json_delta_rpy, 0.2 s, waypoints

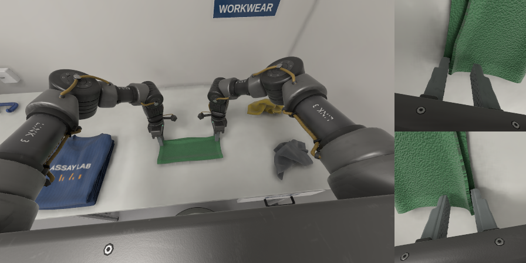R 539 -146 791, -22 0 -98, 98 1 -22, 30. L 537 149 791, -22 0 -98, -98 -1 22, 30. Base. Head -5 55. Camera 122 -7 1451, 57 -5 -82, -9 -100 0

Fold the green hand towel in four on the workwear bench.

{"right": {"position": {"x": 7.2, "y": 0.1, "z": -0.4}, "rotation": {"roll": 0.1, "pitch": -4.5, "yaw": 0.0}}, "left": {"position": {"x": 8.4, "y": -0.2, "z": 0.1}, "rotation": {"roll": 0.1, "pitch": -4.7, "yaw": 0.0}}, "head": {"pan": 0.2, "tilt": 0.0}}
